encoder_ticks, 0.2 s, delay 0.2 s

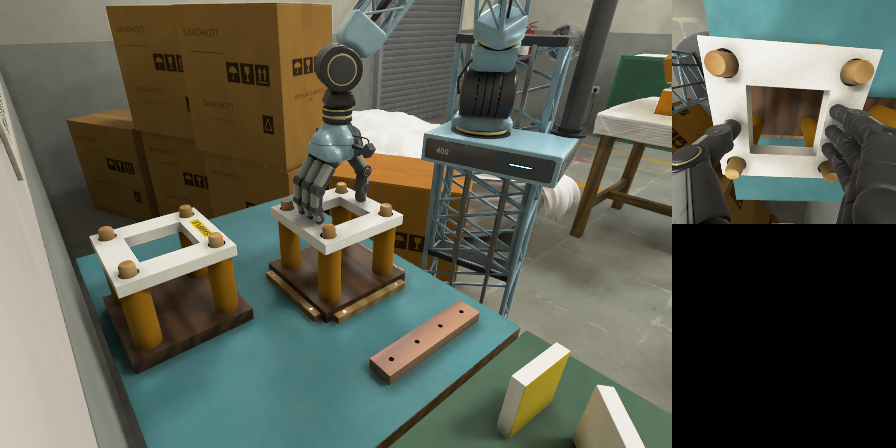R joints -20 26 -42 125 29 38 -27, 553 -135 1088, 1 0 -100, 97 -25 1, 116, tips 0 -71 176, 30 68 178, 0 68 178, -30 69 178. Torso joints 628. Base. Camera 1185 343 1453, -70 -53 -47, -60 80 0
1816,2344,1569,3475,2374,2478,1736,116,0,-71,176,30,68,178,0,68,178,-30,69,178,628,0,0,2048

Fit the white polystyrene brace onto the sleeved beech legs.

1791,2316,1543,3465,2334,2514,1772,116,0,-70,176,30,67,177,0,69,178,-30,67,178,628,0,0,2048
